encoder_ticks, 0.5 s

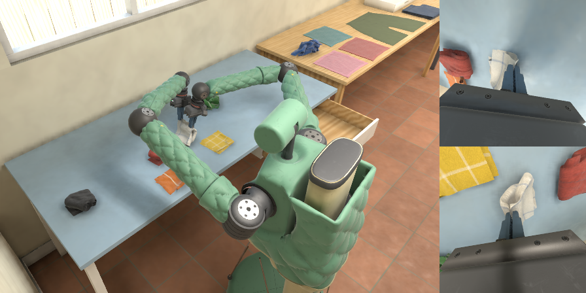R joints 100 52 -93 119 -86 76 -104, 700 -160 883, 16 23 -96, 13 96 25, 2. L joints 110 1 -110 74 114 -94 -119, 792 -173 883, -11 26 -96, -13 -96 -25, 2. Torso joints 460. Base. Camera -353 895 2031, 48 -58 -66, -78 -63 -1
3190,2643,991,3404,1068,2909,861,2,3296,2060,801,2895,3349,978,694,2,460,0,0,2048

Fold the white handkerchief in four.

3131,2735,1016,3423,1092,2795,787,0,3292,1962,754,2821,3331,909,705,0,461,0,0,2048
